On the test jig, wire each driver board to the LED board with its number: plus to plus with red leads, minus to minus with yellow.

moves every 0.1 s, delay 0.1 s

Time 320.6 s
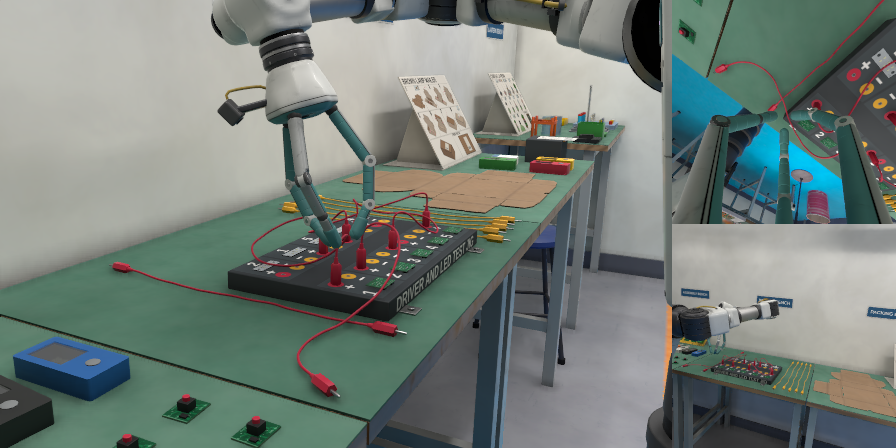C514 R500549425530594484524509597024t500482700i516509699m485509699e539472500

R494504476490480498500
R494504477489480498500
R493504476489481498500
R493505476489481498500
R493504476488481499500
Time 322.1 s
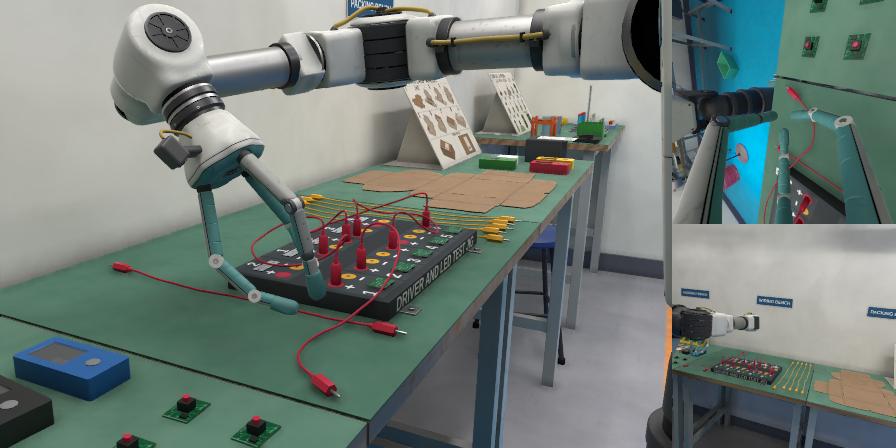C514 R492556393555578470448560560024t500482700i516509699m485509699e516497477

R497512478485484501500
R499517479485485501500
R501520484488488501500
R503519490492493500500
R503514494497497500500
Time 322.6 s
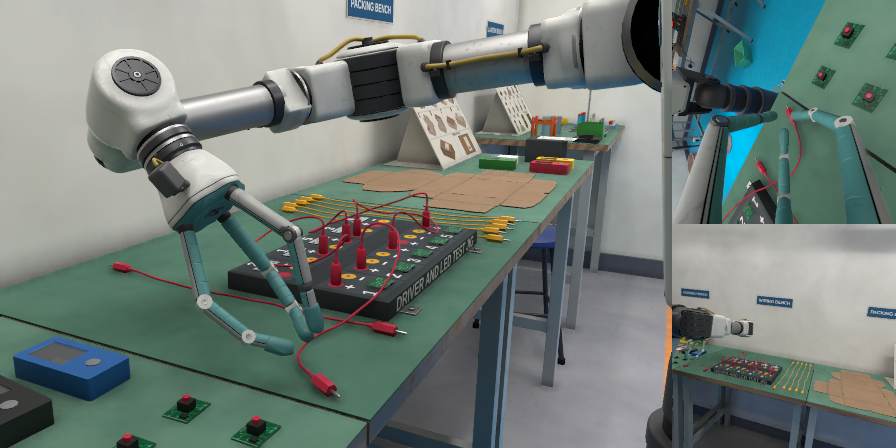C514 R491563386561572467437569535024t500482700i516509699m485509699e513507470

R503508497
hold
hold
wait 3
R500500499
R500501500
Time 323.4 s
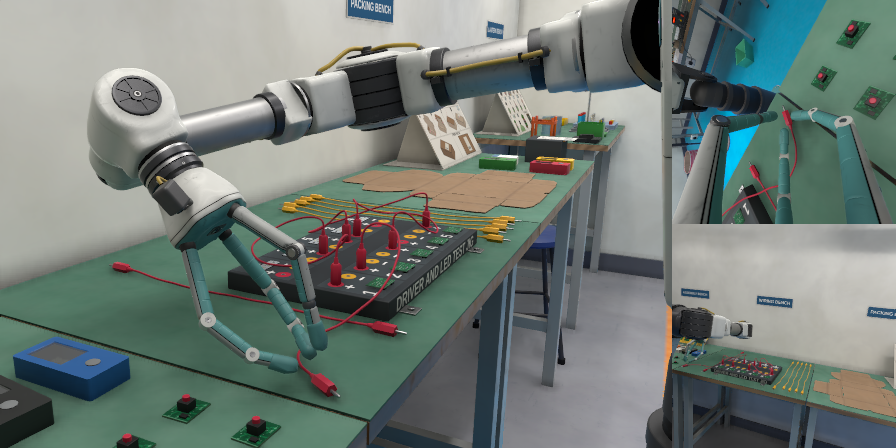C514 R492565385561572467437570534024t500482700i516509699m485509699e513508470

hold
hold
R501500499
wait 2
R503500499500505501500
R506501500501511502500
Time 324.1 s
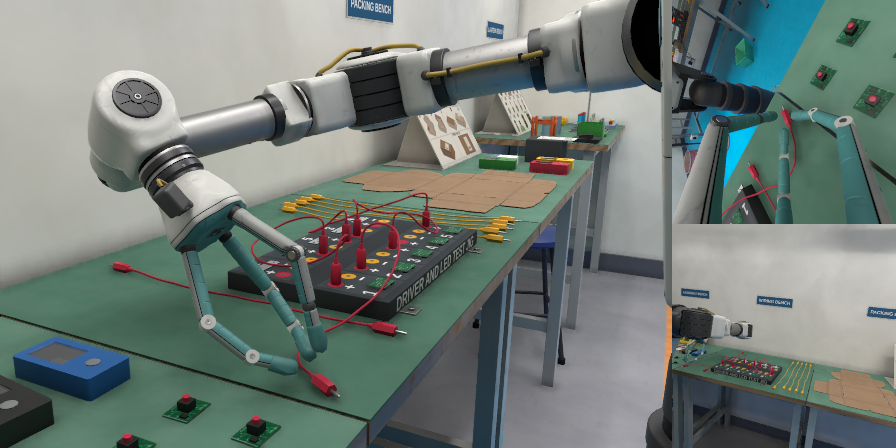C514 R492566385561572467437570534024t500482700i516509699m485509699e514508470

R508502501501517502500e517501529
R508502501501519501500
R508503501500520500500
R508503501500520500500
R508504501499520499500
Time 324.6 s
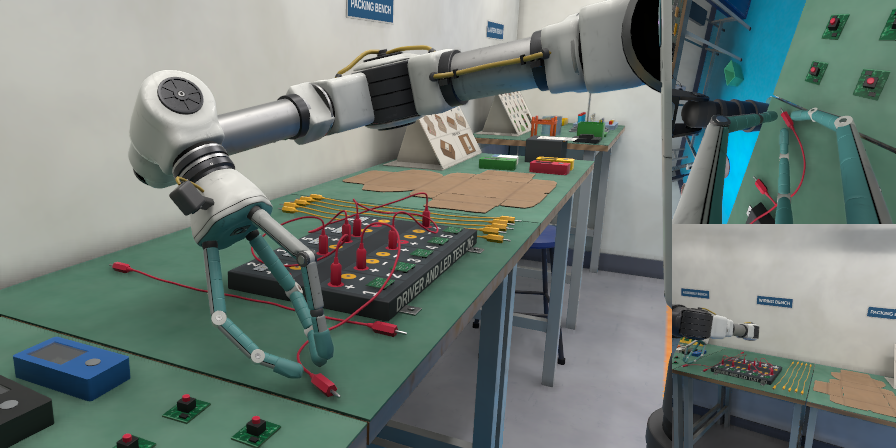C514 R494568385549573453447568550024t500482700i516509699m485509699e523510484

R507504501498519499500
R506508500498514499500
R504510500499509499500
R502509499
R501508499t500503500i498499500m501499500
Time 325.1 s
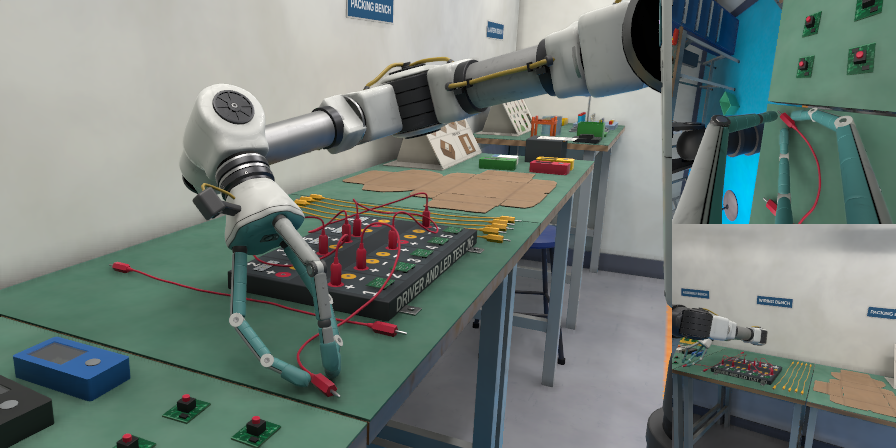C514 R496571385538572442460570560024t500482700i516509699m485509699e531514491

R501505498t500505500i496498500m503498500
R501505498t500505500
Rt500505500i496500501m503500501
Rt500505500i496501501m503501501
Rt500501500i499503501m500503501
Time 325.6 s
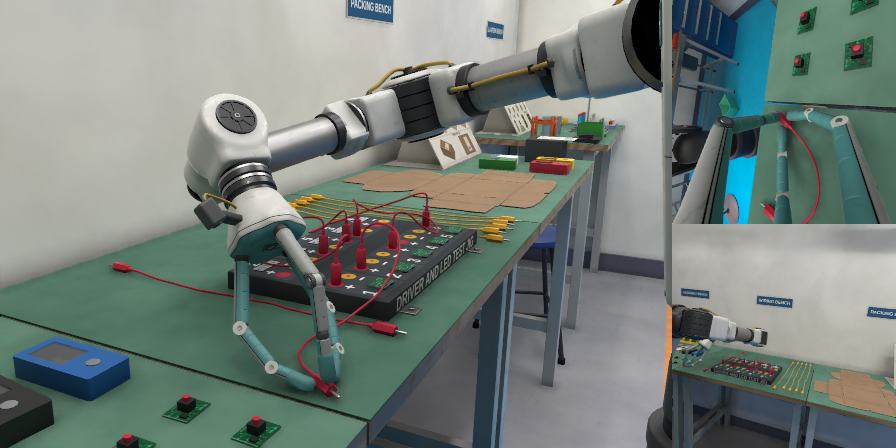C514 R496572385538572441461570560012t500488700i512503699m488504699e531514491

Rt500505498i494500498m506500498
R501496498t500509496i489497496m511497496
R501490499t500511496i486496495m514496495
R501482499i487495495
R501479499t500505498i488496496m511496496
R501481499
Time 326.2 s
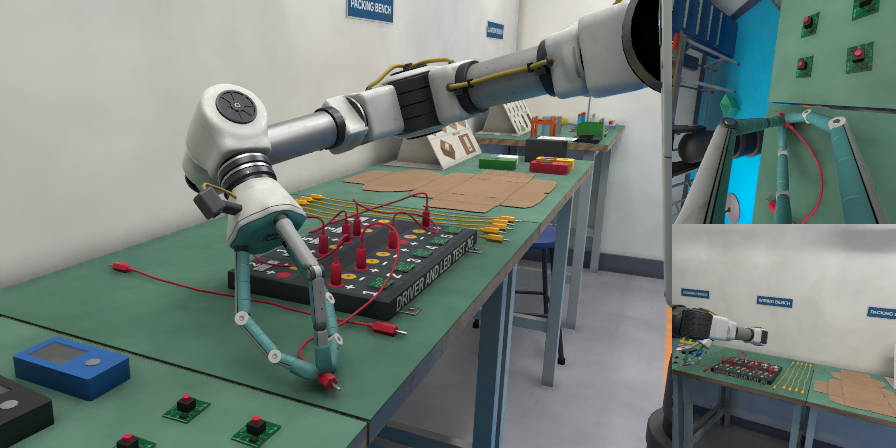C514 R496568385538572442461570560003t500496697i509503698m491503698e530512491

R500485499m512496496
R500491499t500504499e499493502
hold
hold
hold
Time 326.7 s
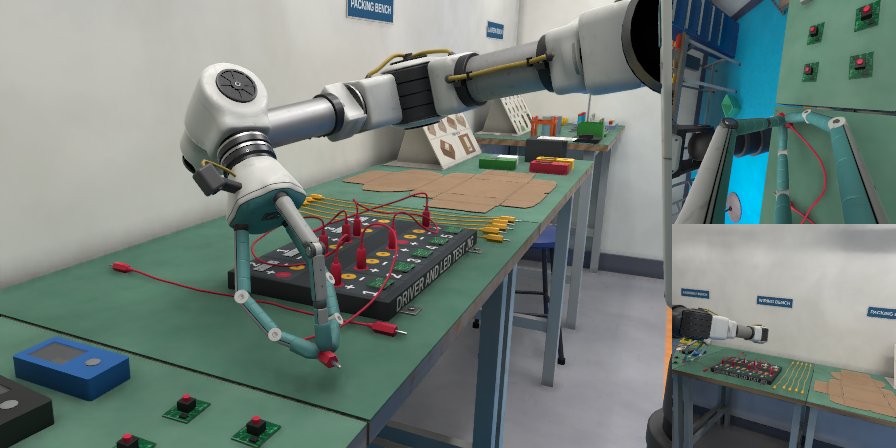C514 R496564385538572442461570560002t500496697i509503698m491503698e530510492

R502487501504500501500i487496495
R504474504509501503500
R507462508515501505500
R510460511518502506500t500503499
R512461517520502506500
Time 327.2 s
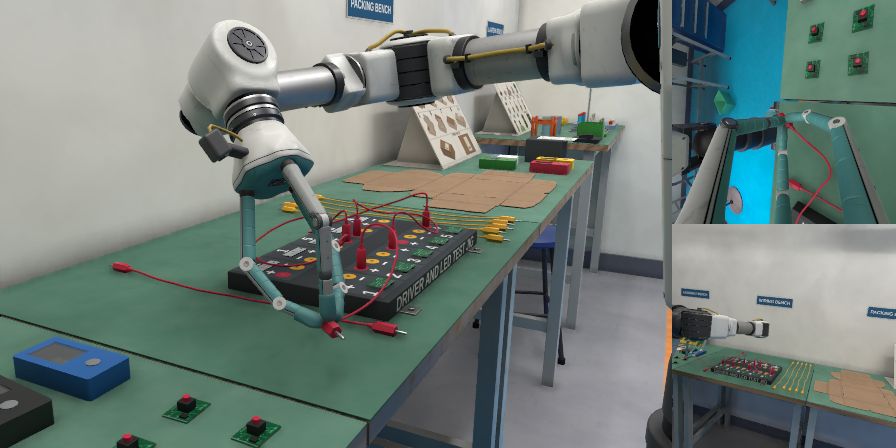C514 R498554389534581453459558570002t500496697i509503698m491503698e528497493

R514466522521502506500
R517473528521502507500e508449504
R519481531521503507500
R520488534521503507500
R520493535521503507500
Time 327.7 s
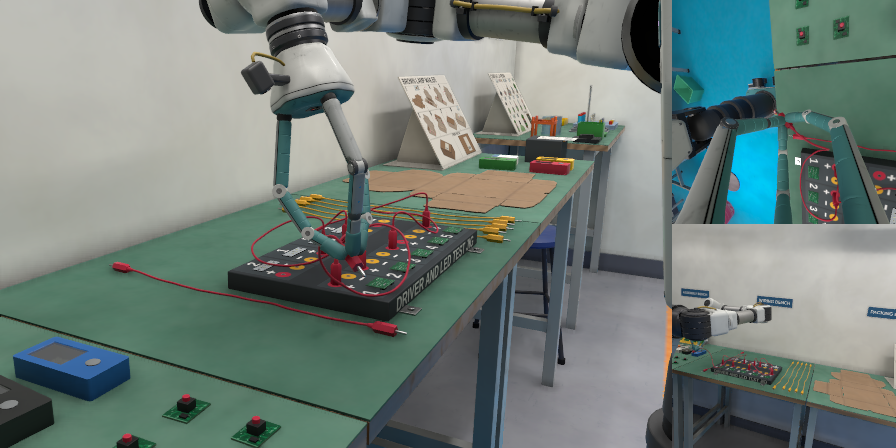C514 R505544403523595480458528586002t500496697i509503698m491503698e532475495

R520496535521502507500
R521498535521502508500m513497496
R519499536521503508500e514470502
R516499536521503508500
R508499537521503508500
